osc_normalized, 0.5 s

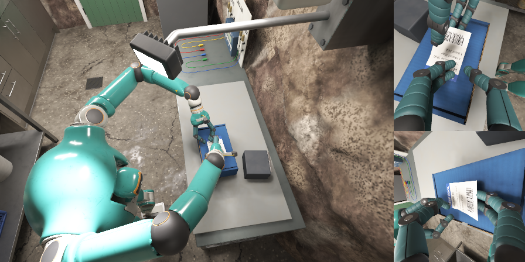R 522 128 142, 22 59 -77, 0 -79 -61, 60, tips 0 -39 145, 12 38 146, -12 38 147. L 479 191 124, 19 -62 -76, -95 -30 0, 15, tips 0 17 146, 12 -15 147, -12 -16 147. Base. Camera 396 -277 1005, 4 51 -86, 99 -14 -3

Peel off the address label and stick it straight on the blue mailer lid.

[-0.003, 0.000, -0.006, -0.043, 0.001, 0.000, 0.05, 0.000, 0.000, 0.000, 0.000, 0.000, 0.000, 0.000, 0.000, 0.000, -0.003, -0.004, -0.045, 0.000, 0.000, 0.000, 0.75, 0.000, 0.000, 0.000, 0.000, 0.000, 0.000, 0.000, 0.000, 0.000, 0.000, 0.000, 0.000]
